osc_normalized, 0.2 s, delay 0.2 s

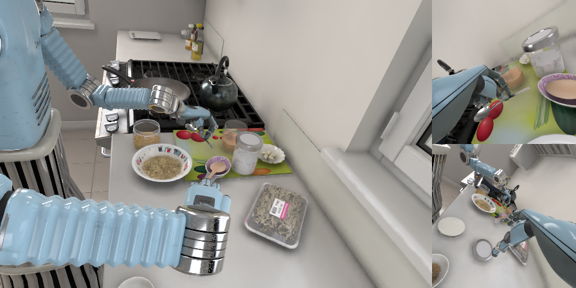R 420 -379 1111, 0 0 -100, 35 94 0, 104, tips 22 55 131, 26 174 119, 6 176 124, -13 172 118, -28 156 103. L 566 113 988, 10 -8 -99, -90 -42 -6, 0, tips 17 -87 124, 25 -96 126, 7 -96 126, -10 -65 58, -22 -63 51. Camera 307 -734 1583, 28 77 -58, 96 -25 14

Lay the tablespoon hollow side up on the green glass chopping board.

[0.000, 0.000, 0.000, 0.000, 0.000, 0.000, -0.92, 0.000, 0.000, 0.000, 0.000, 0.000, 0.000, 0.000, 0.000, 0.000, 0.000, 0.000, 0.000, 0.000, 0.000, 0.000, -0.004, -0.003, -0.073, 0.013, 0.006, -0.017, 1.00, 0.000, 0.000, 0.000, 0.000, 0.000, 0.000, 0.000, 0.000, 0.000, 0.000, 0.000, 0.000, 0.000, 0.000, 0.000]
